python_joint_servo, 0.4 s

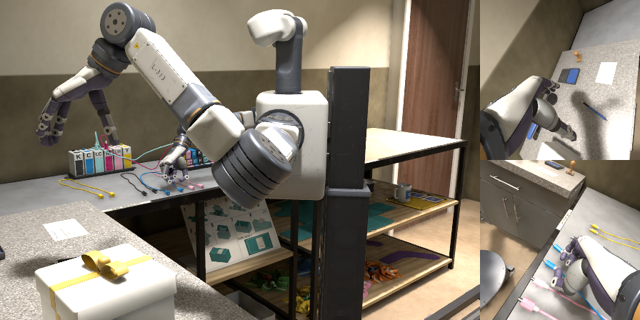R joints 54 78 -63 113 110 -55 -19, 435 -262 24, -25 22 -94, 66 75 0, 9, tips 18 30 107, 18 65 108, 6 43 74, -10 40 66, -22 39 59. L joints 98 88 -53 108 91 -98 20, 420 460 315, 0 0 -100, -100 0 0, 96, tips 15 12 123, 21 -106 124, 4 -106 125, -13 -107 122, -28 -104 102. Torso joints 576. Base. Camera 38 1239 458, 11 -97 -22, -99 -12 0
right.servo_j([0.950, 1.354, -1.099, 1.967, 1.926, -0.962, -0.331])
right.gripper.move(0.009)
right.move_thumb(0.018, 0.030, 0.107)
right.move_index(0.018, 0.065, 0.108)
right.move_middle(0.006, 0.043, 0.074)
right.move_ring(-0.010, 0.040, 0.066)
right.move_little(-0.022, 0.039, 0.059)
left.servo_j([1.705, 1.529, -0.926, 1.881, 1.592, -1.705, 0.348])
left.gripper.move(0.096)
left.move_thumb(0.015, 0.012, 0.123)
left.move_index(0.021, -0.106, 0.124)
left.move_middle(0.004, -0.106, 0.125)
left.move_ring(-0.013, -0.107, 0.122)
left.move_little(-0.028, -0.104, 0.102)
torso.move(0.576)
base.move(0.000, 0.000, 0.000)

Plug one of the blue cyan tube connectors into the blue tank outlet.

right.servo_j([0.905, 1.346, -1.123, 1.969, 1.878, -0.904, -0.342])
right.move_index(0.017, 0.064, 0.108)
right.move_little(-0.021, 0.039, 0.059)
